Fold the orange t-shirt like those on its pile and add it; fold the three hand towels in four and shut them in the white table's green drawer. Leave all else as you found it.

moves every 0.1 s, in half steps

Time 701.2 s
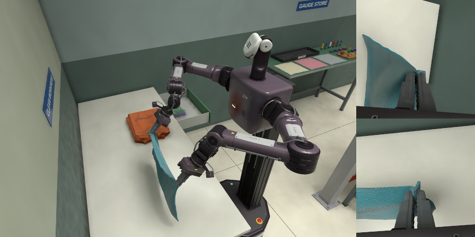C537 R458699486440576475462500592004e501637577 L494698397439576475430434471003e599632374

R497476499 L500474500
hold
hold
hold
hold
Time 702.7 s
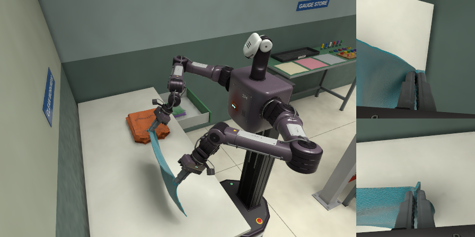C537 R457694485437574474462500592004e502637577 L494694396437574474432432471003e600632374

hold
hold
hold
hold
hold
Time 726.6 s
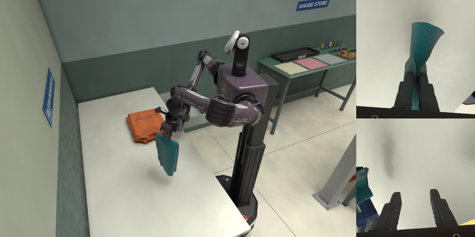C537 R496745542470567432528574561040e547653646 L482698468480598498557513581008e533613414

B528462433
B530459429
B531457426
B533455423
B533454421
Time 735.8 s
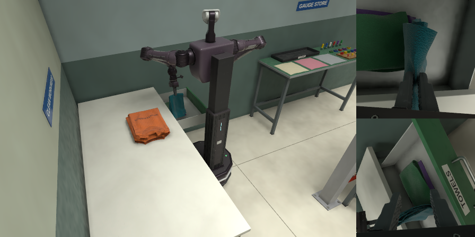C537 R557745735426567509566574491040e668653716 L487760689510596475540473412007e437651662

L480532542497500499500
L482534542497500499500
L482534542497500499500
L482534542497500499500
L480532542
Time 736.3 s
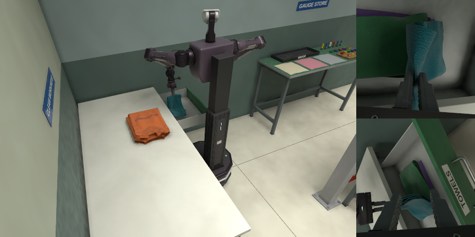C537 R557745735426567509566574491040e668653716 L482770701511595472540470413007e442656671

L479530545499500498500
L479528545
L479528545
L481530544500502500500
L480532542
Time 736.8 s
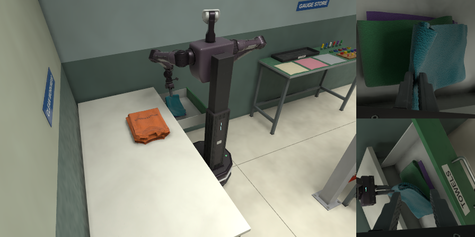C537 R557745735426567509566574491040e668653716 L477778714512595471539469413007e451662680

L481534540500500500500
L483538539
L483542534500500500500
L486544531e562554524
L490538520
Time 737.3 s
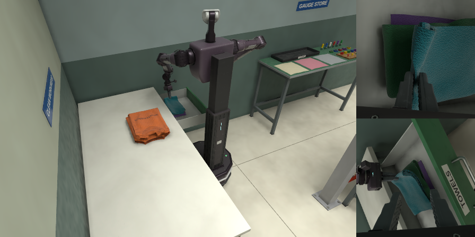C537 R558745735426567509566574491040e668653716 L473790725512595471540468414007e465673687

L493528510
L495514504
hold
hold
hold
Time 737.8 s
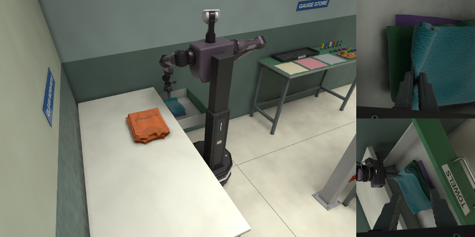C537 R557745734426567509566574491040e669653716 L472793726512595471540469414007e470677688

L497504499
L496508502
L498512501503500501500
L498510501
L496506497
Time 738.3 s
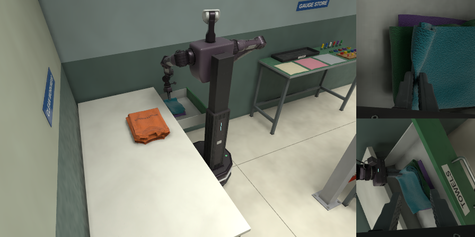C537 R558745735426567509566574491040e669653716 L472796727512595472540470414007e473680689

hold
hold
hold
L500498500500500500505
L500496500500500500510
L502496499
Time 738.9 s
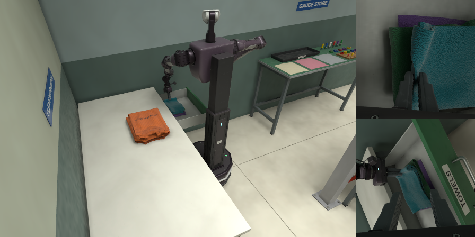C537 R557745735426567509566574491040e669653716 L472796727512595472540469414007e474680689

L498496501500500500519
L497496504
L497494504500500500515
L495494504
L494492507
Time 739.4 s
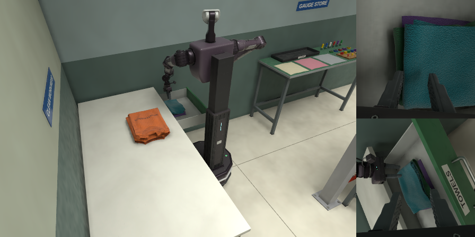C537 R557745735426567509566574491040e669653716 L471795729512595471540469414035e478682690

hold
L499494498
hold
hold
hold
hold
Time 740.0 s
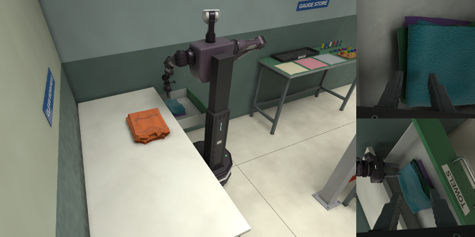C537 R557745735426567509566574491040e669653716 L470794730512595471540469414035e479682691

L501498493
hold
L501496493
hold
hold
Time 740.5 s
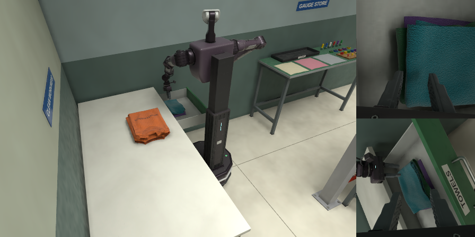C537 R557745735426567509566574491040e669653716 L471794730512595471540469414035e478681690

hold
L494484505502500499500
L489468514504500500503
L490448511506498504500
L497430504509496505504
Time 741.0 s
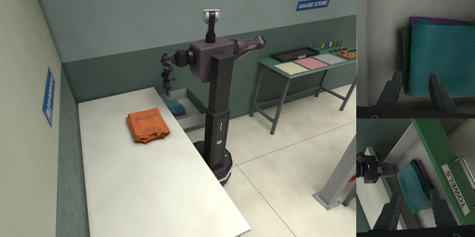C537 R558745735426567509566574491040e669653716 L469786733510596475541473413039e472676691

L502418495509492505500
L510414484510488507500
L516418477510486507500
L519422474511484506503
L523428469511480506500
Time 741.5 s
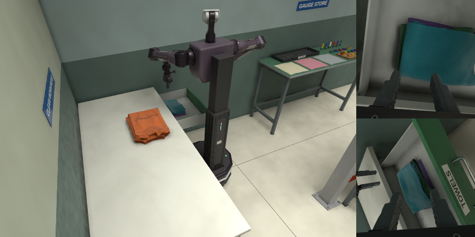C537 R558745735426567509566574491040e669653716 L472764729506599487554486417042e449658679

L525430464512474507500
L526434457512472507500
L526438452512474507500
L524450458511480506500
L520464466508484503503
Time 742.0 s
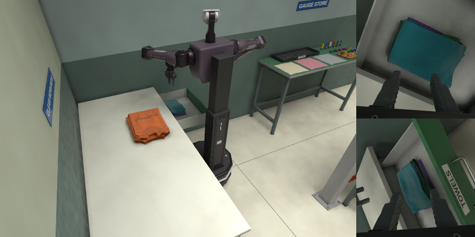C537 R557745734426567509566574491040e669653716 L479748718501600500572499430042e438650665

L510480480
L503492492500498500500
hold
hold
hold
L500500496
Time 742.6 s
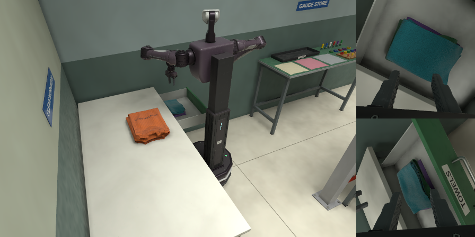C537 R557745735426567509566574491040e668653716 L479746717501600500574500432045e437649663

hold
hold
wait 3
L500500500
hold
hold
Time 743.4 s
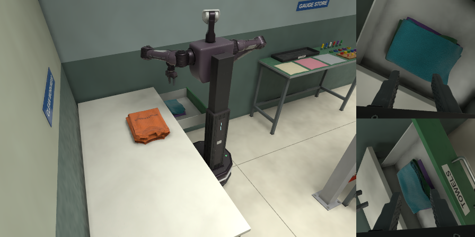C537 R557745735426567509566574491040e668653716 L479746717501600500574500432045e437650663

L499500498
R501504497e499508503 L499506498e502510504
R501518497e499522503 L499518498e502524504
R499534498e497536504 L499534498e502538504
R499546498e496546506 L499546498e502544504
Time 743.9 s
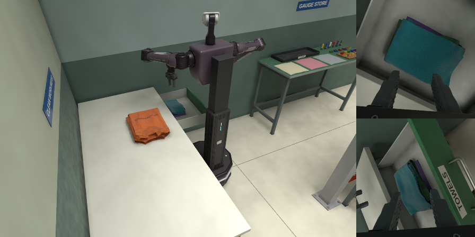C537 R558749734426567509566574491040e668657716 L479751717500600500574500432045e437654663

R499552498e494548507 L501550497e502548504
R499546498e496546506 L501546497e502546504
R499542498e497544504 L498542496e502544504
R501540497e499544503 L498540496e502542504
R500540496e498544501 L499540498e502542504
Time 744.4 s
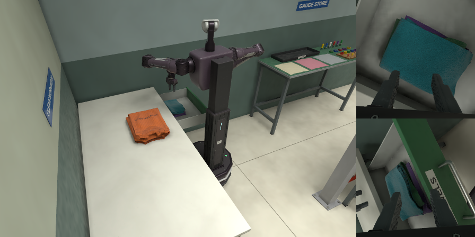C537 R558764735426567509566574491040e668669717 L479765717500600500574500432045e437667663

R498540496e499544503 L501540497e502544504
R499534498e500540500 L501534497e501540502
R500520500e503530496 L499520498e500530500
R501506497 L499506498
hold
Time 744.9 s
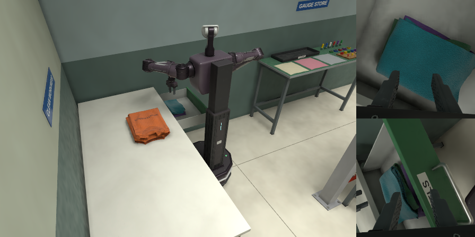C537 R558770735426567509566574491040e669678716 L479771717501600500573500432045e437675663

hold
R499500498
L499500498
R501502497500498500500 L498494496500498500500
R506510495501494502500 L492480493500494500500
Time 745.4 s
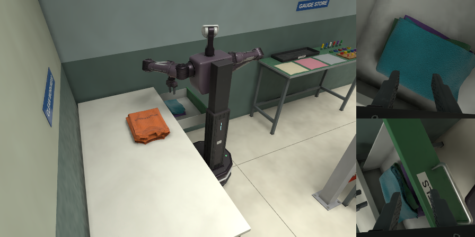C537 R558770734426567508566574492040e668678716 L479770717501600500574500433045e437675663

R514520491500486504500 L486462489500490500503
R519530489500480504500 L481444483500484500500e493454481
R523538487500474504497 L478432482500478500507e493432475
R522542485499470507500 L475428481500476500500e495434469
R517542485499468507500 L473432480498476501505e499434470
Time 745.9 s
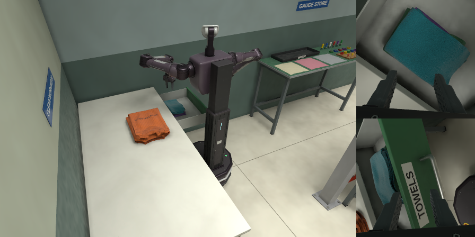C537 R563780732423562490562578506037e667680718 L473754713500600500585500448055e434662656

R513544485499468507500 L473438480498474501500e501442469
R509550481499470507500 L472442478500474500504e498458463
R501560478500476504500 L468444475500472500500e498462459
R493566475502482504500 L466446474500470500505e498470457
R484562476500486504500 L466448474498470501500e499474461
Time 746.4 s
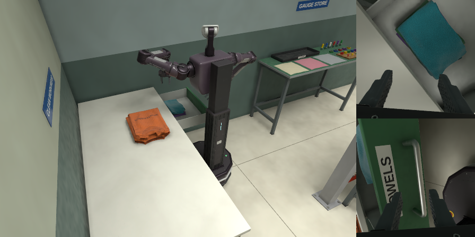C537 R563796726424558472554581520037e658690727 L465738707500600500596500472064e434650644

R476552478499488503500 L469454477498472501500e504470467
R470534483 L478464482500478500500e504480476
R474518488 L487476486500484500500e501492484
L495488494
L498496496500498500503
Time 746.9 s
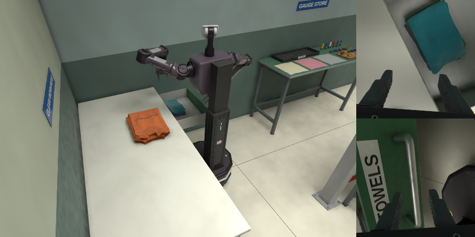C537 R558803723424557468553582522037e651697732 L460731704500600500599500488064e434646637

R500498500
hold
hold
L501500497500500500503
L502500499500500500503
hold
